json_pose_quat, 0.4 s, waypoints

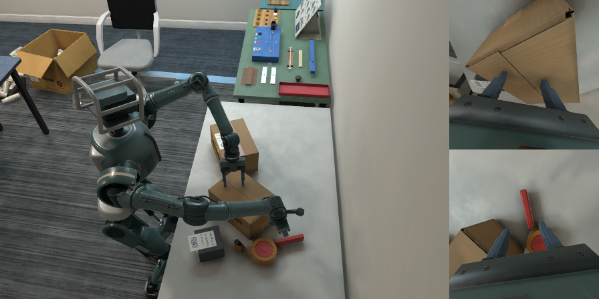R 663 -260 157, 24 15 -96, 18 -98 -10, 59. L 471 -30 163, 2 -47 -88, 100 0 2, 70. Base. Camera 445 -1048 1496, 0 68 -73, 100 -3 -4
{"right": {"position": [0.663, -0.260, 0.157], "rotation": [0.063, -0.987, -0.081, -0.124], "gripper": 0.059}, "left": {"position": [0.471, -0.030, 0.163], "rotation": [0.180, 0.689, 0.683, -0.164], "gripper": 0.070}, "base": [0.000, 0.000, 0.000]}

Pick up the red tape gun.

{"right": {"position": [0.663, -0.262, 0.131], "rotation": [0.012, -0.989, -0.097, -0.112]}, "left": {"position": [0.469, -0.031, 0.151], "rotation": [0.168, 0.690, 0.683, -0.171]}}
